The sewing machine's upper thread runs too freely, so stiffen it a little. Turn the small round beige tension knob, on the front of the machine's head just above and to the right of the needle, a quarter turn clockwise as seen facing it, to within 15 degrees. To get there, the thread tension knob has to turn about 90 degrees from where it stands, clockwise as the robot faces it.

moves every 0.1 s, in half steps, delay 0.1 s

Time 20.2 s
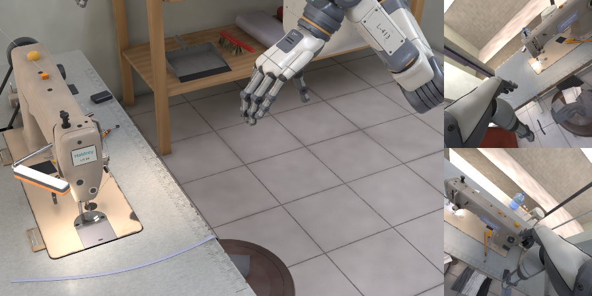C535 R440622565500600500410500456096t515488623i521606624m504606625r487607622l472604602e467603638 L523639479500600500590500544096t515512623i521394624m504394625r487393622l472396602e592638493

hold
Lm500502500
Li498500500m500519499r500511501l500502501
Li496500500m500544485r500542494l502524507
Li495500500m501555462r502563467l506554496
Lm502541456r503551448l507561468
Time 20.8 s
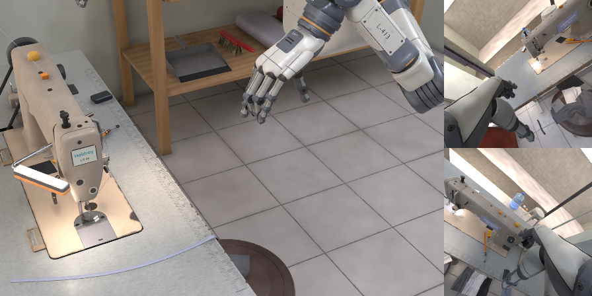C535 R440622565500600500410500456096t515488623i521606624m504606625r487607622l472604602e467603638 L523639479500600500590500544080t515512623i517394624m504439609r488437614l474423609e592638493

Li498500500m502518469l505539455
Lm501504487l501511465
Lm500501494l500499484
Lt500499500i500501500m500500495r500499495l500499494
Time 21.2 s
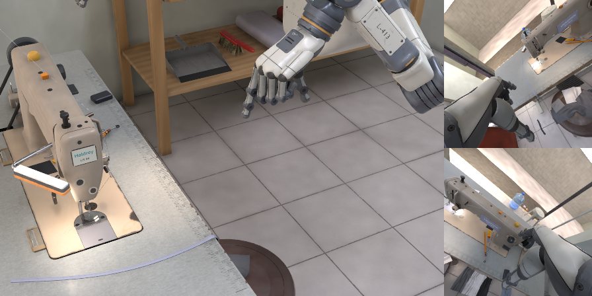C535 R440622565500600500410500456096t515488623i521606624m504606625r487607622l472604602e467603638 L523639479500600500590500544072t515512623i516395624m506456578r490460571l478461563e592638493

L497504501497504496500t500488501i500511501l501500497e506490497
L492510502491512491500t500486501i500512501e516474493
L485520506482522483500t500485501i500515501r500500499e517460489
L479528509475532479500t500487500i500514500
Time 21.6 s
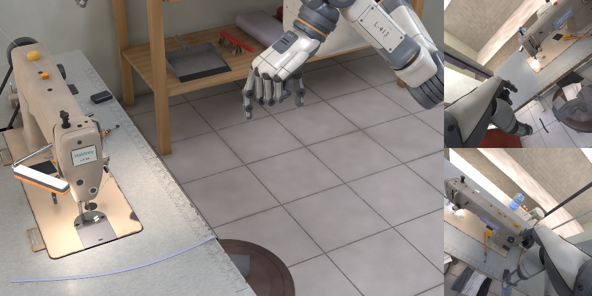C535 R440621565500600500410499456096t515488623i521606624m504606625r487607622l472604602e467603638 L521642480507599492593496536051t515498624i516408625m506456574r490460566l479461560e594633492

L475530509471540475500t500487500i500513500
L473532508468542471500t500487500i500512500e475472484
L473534508467544468500t500488500i500512500e451504489
L470536509467546468500t500490500i500505500e441524495
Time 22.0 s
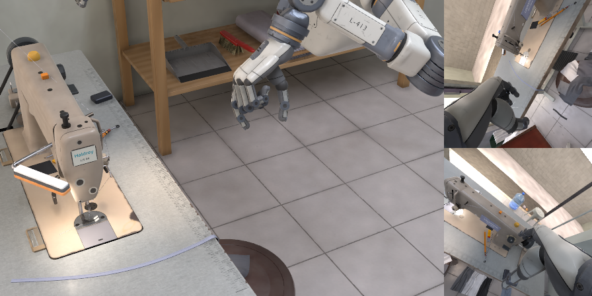C535 R440622565500600500410499456096t515488623i521606624m504606625r487607622l472604602e467603638 L515649481522589461597477504025t515481624i516426625m506456574r490460566l479461560e589628489

L468534505466546467500t500498500i500505500
L469530503466546467500t500498500
L466528504465546469500t500498499i500504499l500500499
L464528503466546470500t501485497i501515497m500500498r500500497l500500498
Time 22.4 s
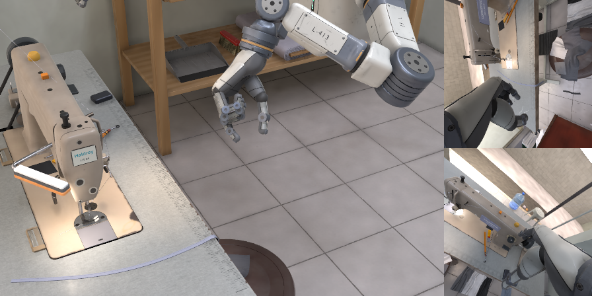C535 R440622565500600500410499456096t515488623i521606624m504606625r487607622l472604602e467603638 L508655480523568431586452481019t515477624i516430625m506456574r490460566l479461560e576633489

L464526503466546467500t500495499i500506499m500500499r500500499l500500499
L462524502466544467500t501487497i501512497m500500498r500500498l500499498
L460522503467544468500t499507502i499491502m500500502r500500501l500500501
L457522504467546468500i499491502
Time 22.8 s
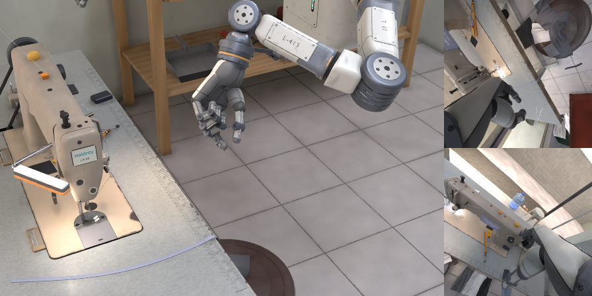C535 R440622565500600500410499456096t515488623i521606624m504606625r487607622l472604602e467603638 L499659480509543410561427471009t515470623i516436624m506456573r490460565l479461559e566635490

L456520505466546470500m500500502
L454520504466546470500
L451520505466546467500
L450518507466546467500
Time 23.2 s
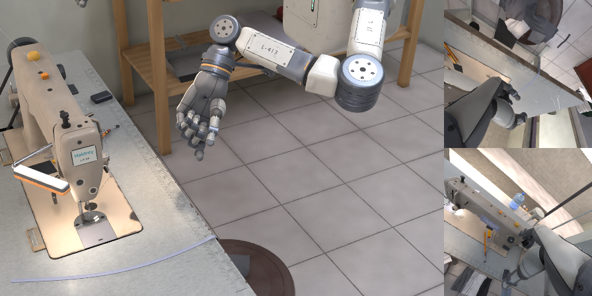C535 R440622565500600500410499456096t515488623i521606624m504606625r487607622l472604602e467603638 L489662480487521403536410476018t515477625i515430625m506456574r490460566l479461559e559637492

L449518510466546467500
L446518511467546468500
L445518513467546468500
L444518515466546467500e474506513
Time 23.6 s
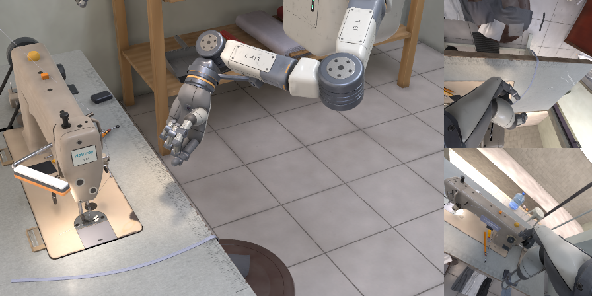C535 R440622565500600500410499456096t515488623i521606624m504606625r487607622l472604602e467603638 L475665483456502410506400494019t515477625i515430625m506456574r490460566l479461559e552637495

L443520516466546467500
L442522518466546467500
L444520519469544469500
L444520522469544469500
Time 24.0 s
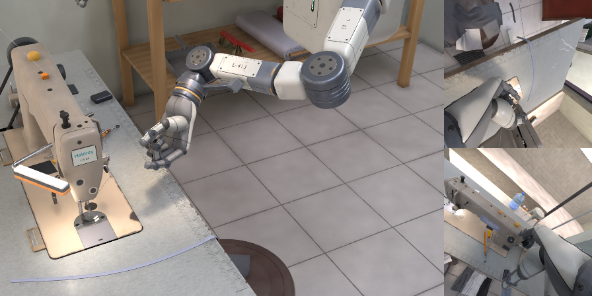C535 R440622565500600500410499456096t515488623i521606624m504606625r487607622l472604602e467603638 L462670488428495430485404522019t515477625i515430625m506456574r490460566l479461559e546637498

L450520520472540473500
L458518518475534475500
L469514515483524481500
L478510511489518487500
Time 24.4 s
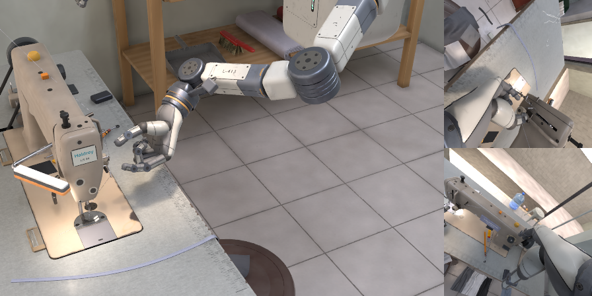C535 R440622565500600500410499456096t515488623i521606624m504606625r487607622l472604602e467603638 L452674493413499451476414545019t515477625i515430625m506456574r490460566l479461559e541636500

L488504505492510493500
L497502501
L500500500
hold
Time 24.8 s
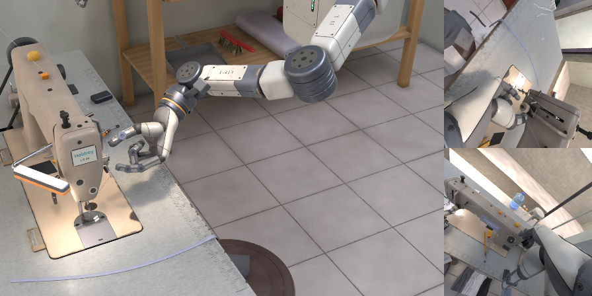C535 R440622565500600500410500456096t515488623i521606624m504606625r487607622l472604602e467603638 L450674494411500455476416549019t515477625i515430625m506456574r490460566l479461559e541636501

L500500500
L497502501
L492506498
L486506497
L482504495
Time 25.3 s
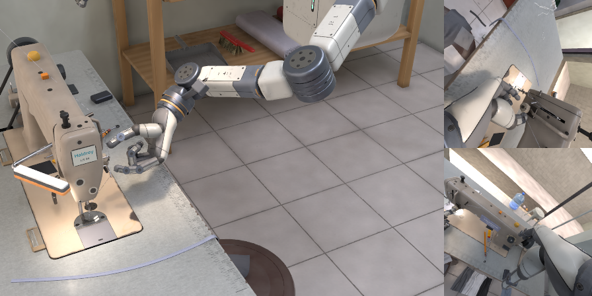C535 R440622565500600500410500456096t515488623i521606624m504606625r487607622l472604602e467603638 L448675493411499455476416549019t515477625i515430625m506456574r490460566l479461559e539637502

L482502492
L483502490
L485500494
L489500496
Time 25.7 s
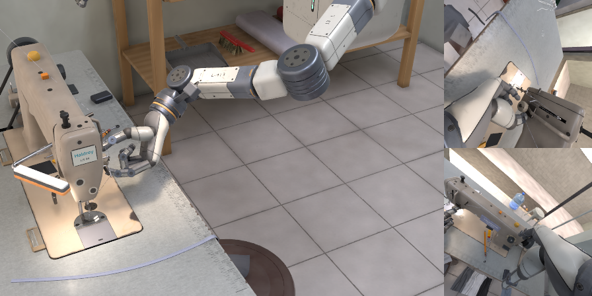C535 R440622565500600500410500456096t515488623i521606624m504606625r487607622l472604602e467603638 L444675492411499455476416549019t515477625i515430625m506456574r490460566l479461559e537637503

hold
hold
L500500500t501497500i500501500
Lt501493500i500505500
Lt500493500
